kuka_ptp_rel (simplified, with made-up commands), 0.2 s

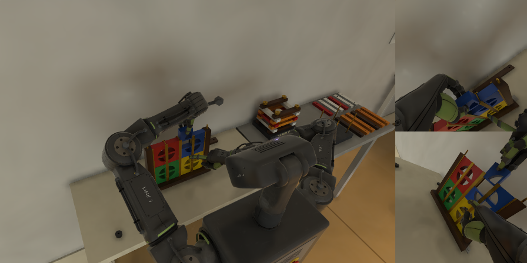R joints 97 57 -112 135 32 -45 69, 422 -104 860, 22 16 -96, 79 56 27, 0, tips 28 83 87, 27 143 97, 5 40 64, -10 37 58, -21 38 54. L joints 121 12 -99 88 84 -78 76, 519 -33 1047, 1 0 -100, -100 3 -1, 18, tips 15 -29 124, 24 -63 125, 6 -62 125, -10 -43 56, -22 -42 51. Torso joints 318. Base. Camera -190 346 1736, 64 -40 -66, -49 -87 5

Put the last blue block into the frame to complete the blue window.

R: PTP_REL {A1 -0.15, A2 0.00, A3 -0.01, A4 -0.02, A5 -0.20, A6 0.02, A7 0.06}
L: PTP_REL {A1 -0.94, A2 -0.01, A3 -1.77, A4 1.64, A5 -1.33, A6 1.76, A7 2.09}
L: GRIP(3.5)
